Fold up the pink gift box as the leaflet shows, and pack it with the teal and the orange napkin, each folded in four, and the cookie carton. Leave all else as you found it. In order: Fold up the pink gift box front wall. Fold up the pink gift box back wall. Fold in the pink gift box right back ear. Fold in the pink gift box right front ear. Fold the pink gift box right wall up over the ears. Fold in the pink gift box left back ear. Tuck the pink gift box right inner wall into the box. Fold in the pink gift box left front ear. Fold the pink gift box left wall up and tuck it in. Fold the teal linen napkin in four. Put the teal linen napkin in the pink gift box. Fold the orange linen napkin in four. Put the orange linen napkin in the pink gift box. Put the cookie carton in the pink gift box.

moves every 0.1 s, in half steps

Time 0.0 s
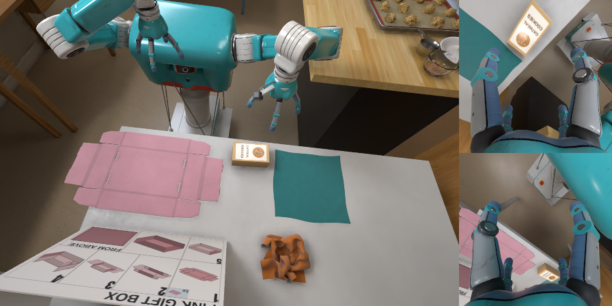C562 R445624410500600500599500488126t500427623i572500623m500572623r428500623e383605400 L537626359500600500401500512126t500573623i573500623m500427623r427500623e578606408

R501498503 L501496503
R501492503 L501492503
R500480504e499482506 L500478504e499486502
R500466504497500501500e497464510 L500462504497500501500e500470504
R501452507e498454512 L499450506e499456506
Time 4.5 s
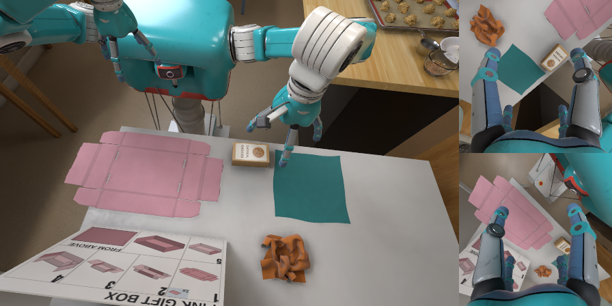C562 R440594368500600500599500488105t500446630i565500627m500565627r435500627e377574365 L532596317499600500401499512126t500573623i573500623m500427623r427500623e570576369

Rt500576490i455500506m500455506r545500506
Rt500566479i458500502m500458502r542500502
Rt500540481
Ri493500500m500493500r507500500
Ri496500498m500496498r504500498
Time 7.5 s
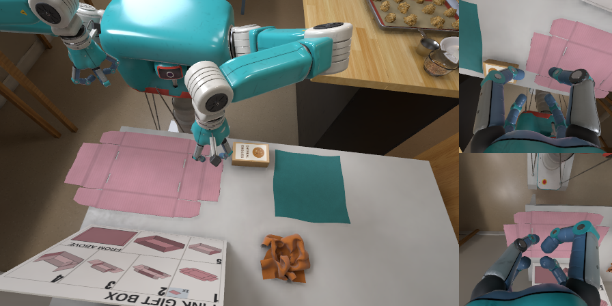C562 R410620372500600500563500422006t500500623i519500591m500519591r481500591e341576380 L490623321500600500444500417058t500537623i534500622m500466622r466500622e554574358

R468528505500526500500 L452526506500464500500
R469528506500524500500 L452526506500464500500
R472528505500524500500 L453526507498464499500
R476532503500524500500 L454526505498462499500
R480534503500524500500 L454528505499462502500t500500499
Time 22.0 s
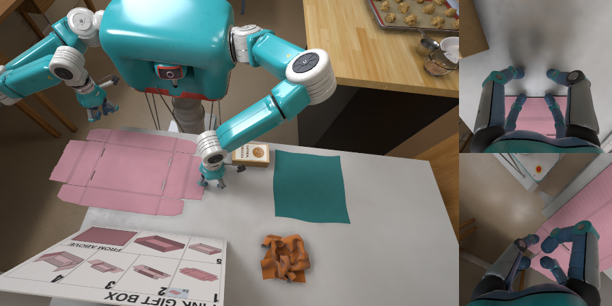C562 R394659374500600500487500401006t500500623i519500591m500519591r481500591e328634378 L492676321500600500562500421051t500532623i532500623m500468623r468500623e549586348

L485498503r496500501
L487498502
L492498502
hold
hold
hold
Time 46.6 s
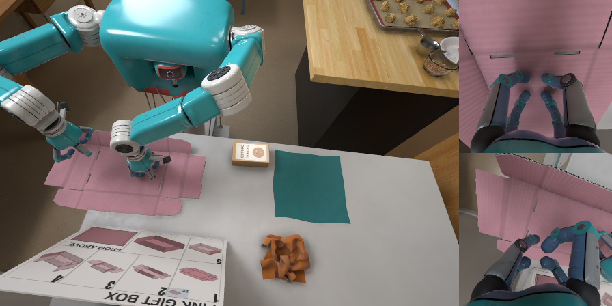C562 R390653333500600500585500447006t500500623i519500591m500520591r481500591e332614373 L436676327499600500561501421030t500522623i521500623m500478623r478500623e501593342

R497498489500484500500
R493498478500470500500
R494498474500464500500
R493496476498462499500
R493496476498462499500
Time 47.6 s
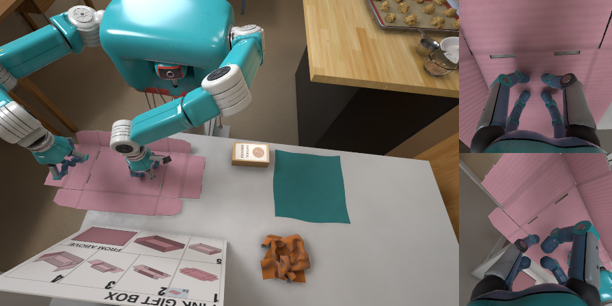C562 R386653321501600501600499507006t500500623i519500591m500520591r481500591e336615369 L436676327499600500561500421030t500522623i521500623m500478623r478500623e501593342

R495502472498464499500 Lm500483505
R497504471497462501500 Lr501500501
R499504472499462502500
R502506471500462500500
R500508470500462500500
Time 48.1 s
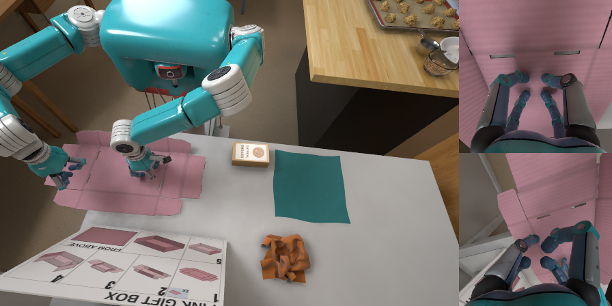C562 R386655313500600500591499542006t500500623i519500591m500520591r481500591e340615367 L436676327499600500561500421030t500522623i522500623m500478623r478500623e501593342

R500508470500462500500 Li517500505
R500506470500462500500
R500506470498462499500
R500506470498464499500
R502506471500464500500e523494487
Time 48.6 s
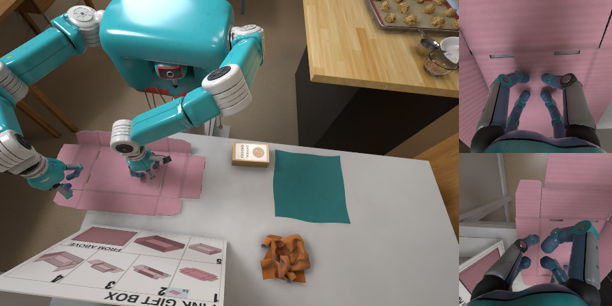C562 R386657305501600501571499570006t500500623i519500591m500520591r481500591e345616363 L436676327499600500561501421030t500522623i522500623m500478623r478500623e501593342

R502506471500462500500
R500506470498462499500
R500508470498462499500 Lr500500499
R500508470499462502500
R501508473499462502500
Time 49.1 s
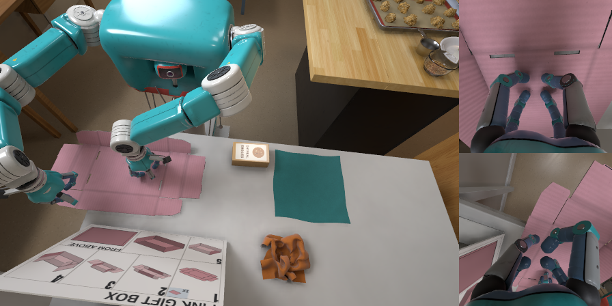C562 R386660297500600500542499591006t500500623i519500591m500520591r481500591e352616360 L436676327499600500561501421030t500522623i522500623m500478623r479500623e501593342

R500510475500464500500 Lm500483504
R501514478500472500500
R501516480500480500500 Lr500500501
R504518484498484499500
R503520486498486499500
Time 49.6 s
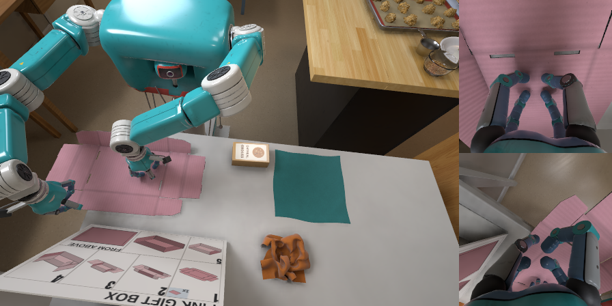C562 R387664292501600500521500598006t500500623i519500591m500520591r481500591e358617358 L436676327499600500561501421030t500522623i522500623m500478623r478500623e501593342

R502522488500486500500
R502518488499486502500
R502510492499490502500
R499502497
hold
hold
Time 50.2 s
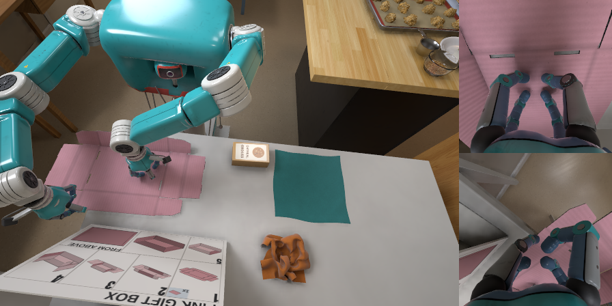C562 R387668290500600500512500599006t500500623i519500591m500520591r481500591e361619357 L436676327499600500561501421030t500522623i522500623m500478623r479500623e501593342

L503524506t500495500i499500502m500501502r505500500
L503516506i496500501m500504501
L503512506t500495500i495500500m500505500
L503510506t500495500i494500500m500506500r506500500
L503506504t500495500i494500500m500506500r505500500
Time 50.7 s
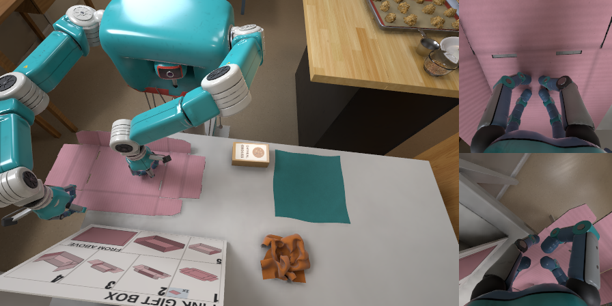C562 R387668290500600500512500599006t500500623i519500591m500520591r481500591e361619357 L436676328500600500561501421019t500515623i517500623m500483623r484500623e501592342

Lt500495500i494500500m500505500r505500500
Lt500495500i494500500m500506500r506500500
Lt500496500i494500500m500506500r505500500
Lt500497500i494500500m500506500r504500500
Lt500491495i487500493m500513493r513500493
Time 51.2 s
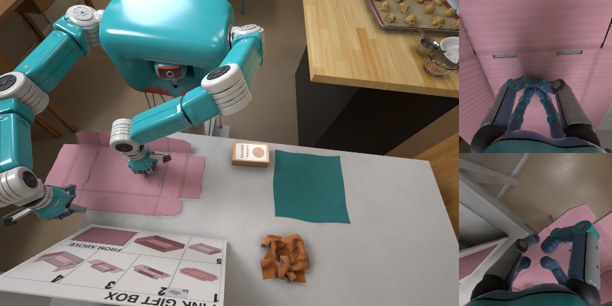C562 R387667290500600500513500599006t500500623i519500591m500520591r481500591e360619357 L436675328500600500561500421006t500509623i510500624m500490624r491500624e501592342

L503506499t500484490i477500485m500522485r523500485
Lt500501500i499500500m500501500r500500501
Lm500498502r498500502
hold
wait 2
L501510503
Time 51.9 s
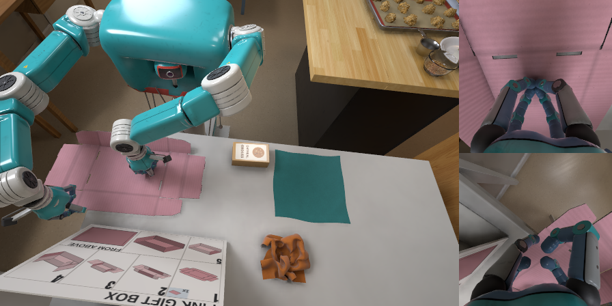C562 R387668290500600500513500599006t500500623i519500591m500520591r481500591e360619357 L436676328500600500561500421004t500509623i508500623m500492623r493500623e501592342

L502516501
L502520501r498500501
L502524501
L502526501i501500501r497500501
Lt500499501
L502528501
Lm500500501
L501526503
Lt500500501m500500501
hold
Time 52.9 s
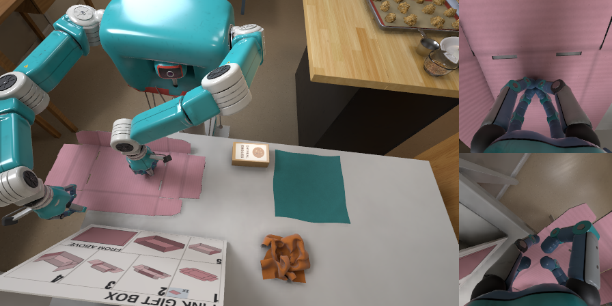C562 R387668290500600500513500599006t500500623i519500591m500520591r481500591e361619357 L436676328500600499562500421003t500508623i508500623m500492623r492500623e501592342

hold
R497512496 Li501500501m500500501r498500501
R496524495
R494532494 Li501500502r498500502
R496530495
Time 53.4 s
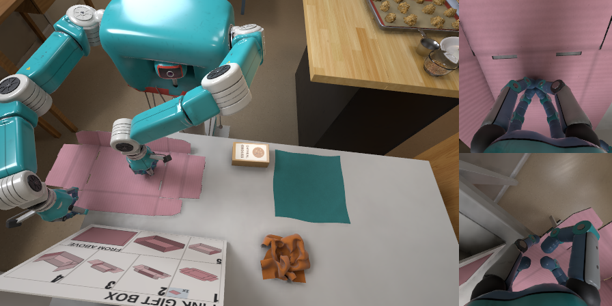C562 R387673290500600500513500599006t500500623i519500591m500520591r481500591e361621357 L436676328500600499562500421003t500508623i508500623m500492623r491500623e501592342

R496526498 Lm500500501
R498518499 Lt500501500
R499516497 Li502500501r499500501
R501516498
R500516500
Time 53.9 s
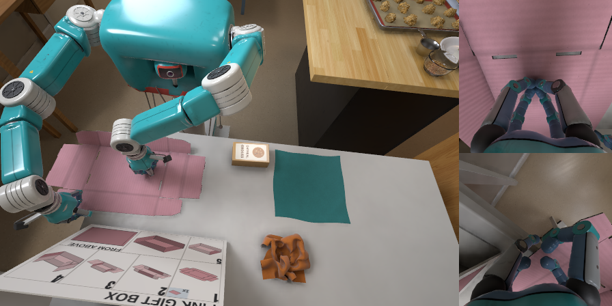C562 R387678289500600500512500599006t500500623i519500591m500520591r481500591e362625357 L436676328499600499562500421003t500508623i508500623m500492623r492500623e501592342

R499516502
R499512506
R501508512 Lm500499501
R499502515
R500500516501500498500
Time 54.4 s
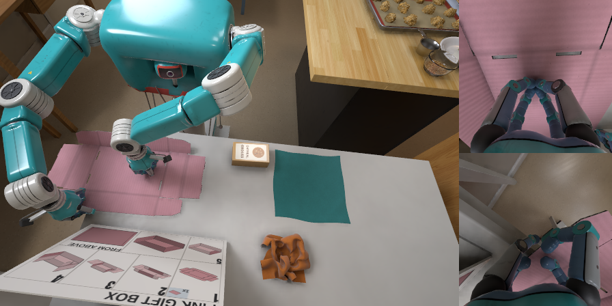C562 R387681292500600500513500599006t500500623i519500591m500520591r481500591e358627358 L436676328499600499562500421003t500508623i508500623m500492623r492500623e501592342

R500498516e478496507
R500498516 Lt500499500
R500490509 Li502500501
R500484500
R501480498
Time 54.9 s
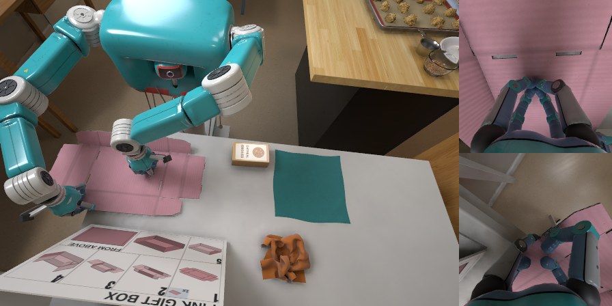C562 R387679295500600500513500599008t500499624i519500591m500520591r481500591e355626359 L436676328499600499562500421003t500508623i508500623m500492623r492500623e501592342

R500480500t500502499
R500480500t500502498 Lr498500501
R499478502t500503498 Lm500498501
R500478504t500504497
R500478504t500505497
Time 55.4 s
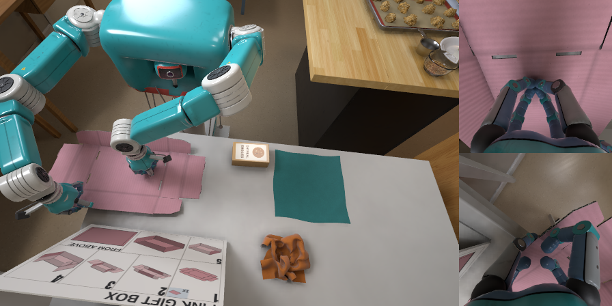C562 R387675296500600500512500599010t500497625i519500591m500520591r481500591e354624359 L436676328499600499562500421003t500508623i508500623m500492623r492500623e501592342

R500478504t500506497
R502480505t500506497
R503482506t500507497
R504486505t500507496 Lt500501500
R507488504t500508495 Lt500501500
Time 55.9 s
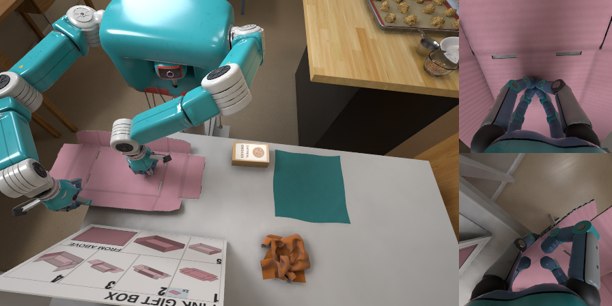C562 R387672297500600500513500599009t500497625i519500591m500520591r481500591e353622360 L436676328499600499561500421003t500508623i508500623m500492623r492500623e501592342

R509488505t500508495 Lt500500501
R511488506t500508495 Lt500500501
R511488506 Lm500498502
R511490506 Li501500502
R511490506t500507496
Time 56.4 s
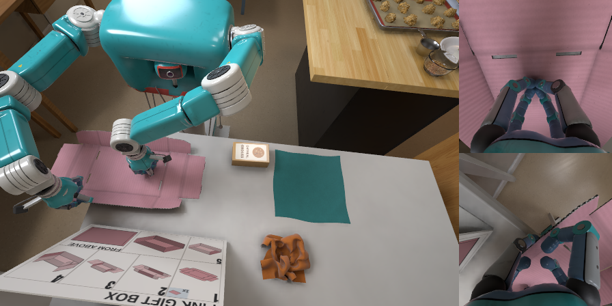C562 R389670298500600500513500599007t500499623i519500591m500520591r481500591e352621360 L436676328500600499562500421003t500508623i508500623m500492623r492500623e501592342

R511490506t500508496
R511490506
R511490506
R510492507 Lm500497502
R510492507
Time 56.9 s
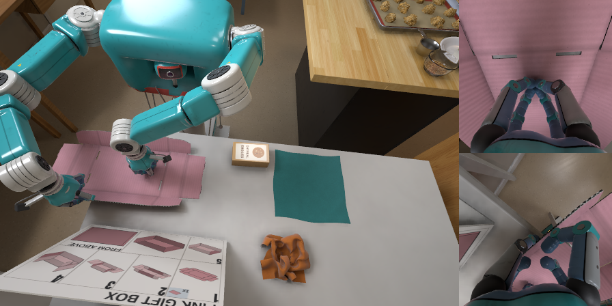C562 R391668299500600500513500599006t500500623i519500591m500520591r481500591e352621360 L436676328500600500561500421003t500508623i508500623m500492623r492500623e501592342

R510492507
R511492506 Lt500501500
R511492506
R511492508
R511492508
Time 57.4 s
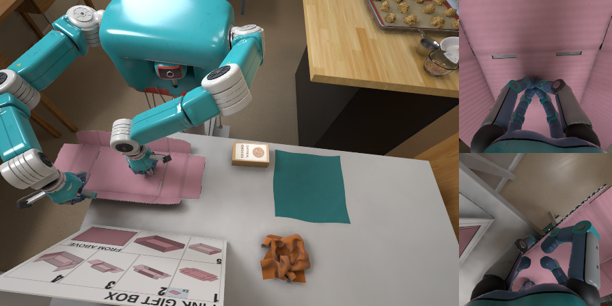C562 R392667301500600500513500599007t500499624i519500591m500520591r481500591e352620360 L436676328500600500561500421003t500509623i508500623m500492623r492500623e501592342

R510494507 Li502500501
R510494507t500508495
Rt500508494
R507496504
Li502500502m500496502
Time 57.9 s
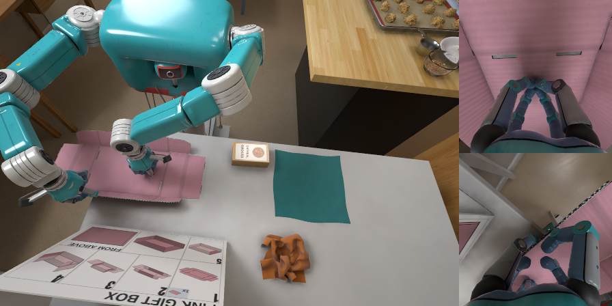C562 R393667301500600500513500599007t500499623i519500591m500520591r481500591e352620360 L436676328499600500561500421003t500509623i508500623m500492623r492500623e501592342

hold
Lt500500501
R507494508
R510492515t500508495
R511492517 Lm500496502
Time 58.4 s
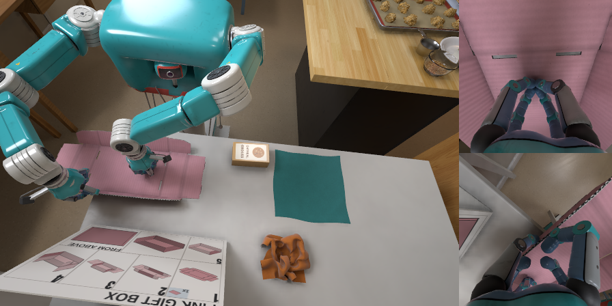C562 R394666303500600500513500599007t500499623i519500591m500520591r481500591e351620360 L436676328500600500562500421003t500508623i508500623m500492623r492500623e501592342

R511492517t500509495
R511494517
R511496517 Lt500500499r499500502
R510498519 Lt500500499
R508498518t500508495 Lt500500499
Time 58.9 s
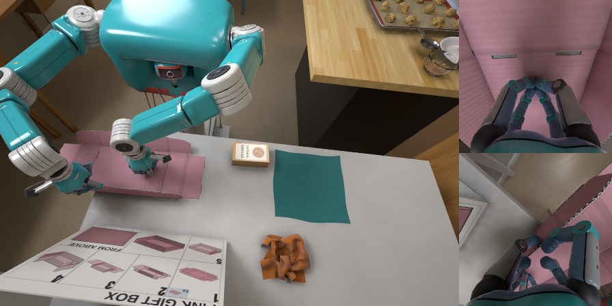C562 R396664307500600499513500599005t500501623i519500591m500520591r481500591e350620361 L436676328499600499561500421004t500509623i509500623m500492623r492500623e501592342

R507500520 Lt500499500m500496502
R506502519t500507495
R503504520 Lt500499500r498500501
R503504520
R504506518t500506496 Lr497500501
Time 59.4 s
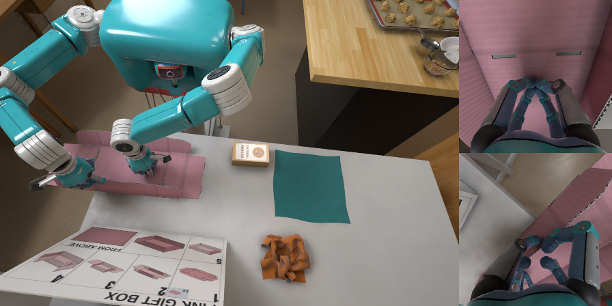C562 R397665312500600499513501599005t500501622i519500591m500520591r481500591e347621362 L436676328499600500561500421004t500509623i509500623m500492623r492500623e501592342

R504508518 Li501500501
R504508518e490500506
R504510518t500506497
R502510517t500505497
R501512514
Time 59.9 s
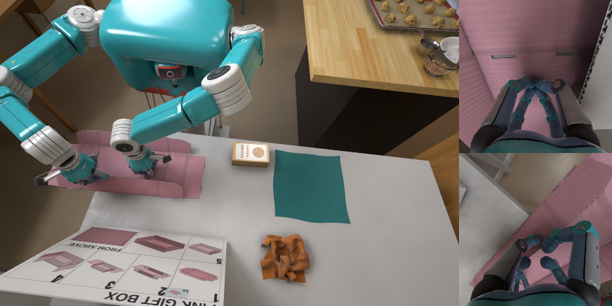C562 R397667315500600499512501599005t500501623i519500591m500520591r481500591e345621364 L436676328499600500562500421004t500509623i509500623m500492623r492500623e501592342

R501512514
R501514514 Lt500499500
R501514512t500505497
R501514512t500505497
R501514510 Lr497500502
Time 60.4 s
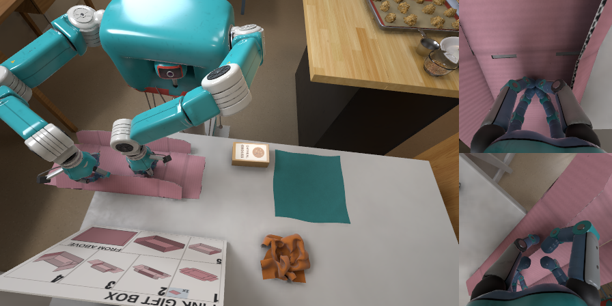C562 R397668317500600499513501599007t500500623i519500591m500520591r481500591e343622364 L436676328499600500562500421004t500508623i509500623m500492623r492500623e501592342

Li500500502
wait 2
R500514500507500499500 Lt500499500
R499512493
R499508488
R499504488
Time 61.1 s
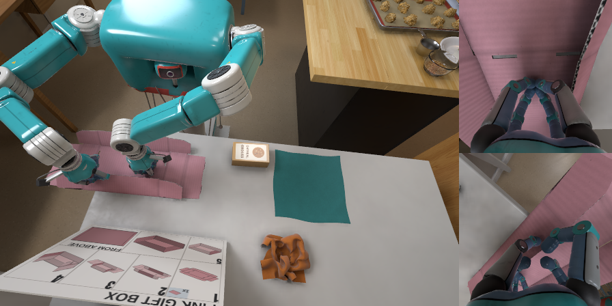C562 R397668315500600501513499599002t500504621i519500591m500520591r481500591e345622363 L436676328499600500562500421004t500508623i508500623m500491623r492500623e501592342

R499500488 Li501500501
R499498488t500500501
R500498487t500499501
R499500486502500501500t500498501 Lm500497502r497500501
R499502486t500498501
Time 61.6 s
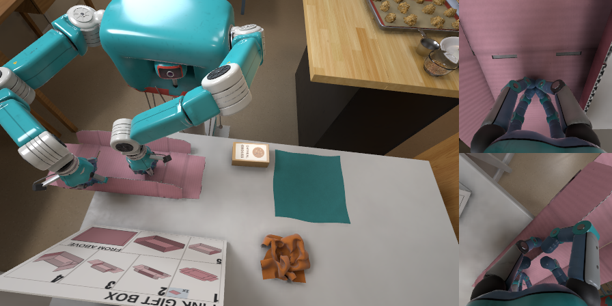C562 R397667312500600501513499599001t500505620i519500591m500520591r481500591e347621362 L436676328499600499562500421004t500508623i508500623m500491623r492500623e501592342

R497502485t500497502
R497502485t500496503
R495502484t500496502
R495502484t500497502
R495500484
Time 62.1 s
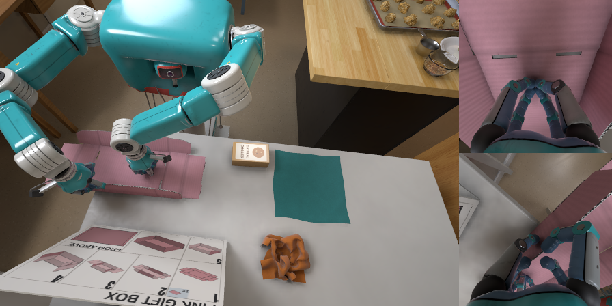C562 R396667308500600502513498599007t500499624i519500591m500520591r481500591e350621361 L436676328499600499562500421004t500508623i508500623m500491623r491500623e501592342

R490502485
R485504485t500501499 Li502500501r498500501
R484504487
R484504487
R480504487
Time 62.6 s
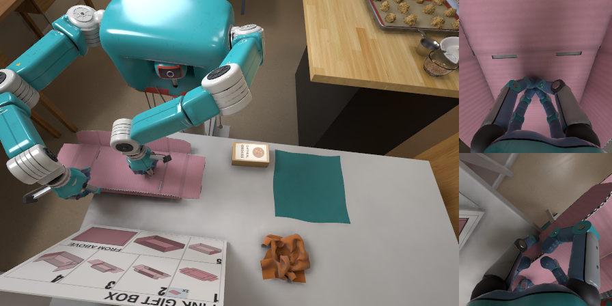C562 R393668304500600502512498599006t500500623i519500591m500520591r481500591e350621361 L436676328499600499562500421004t500508623i508500623m500491623r491500623e501592342

R477506488
R476506489 Lt500500499
R474506489
R476504489 Lr499500501
R477504492 Lt500499500m500497502
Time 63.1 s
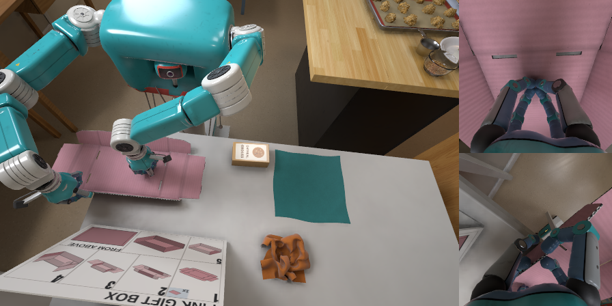C562 R387670302500600502513498599006t500500623i519500591m500520591r481500591e349622361 L436676328499600500561500421004t500509623i508500623m500492623r491500623e501592342

R476504494 Lt500499500
R477504497
R486502497
hold
hold
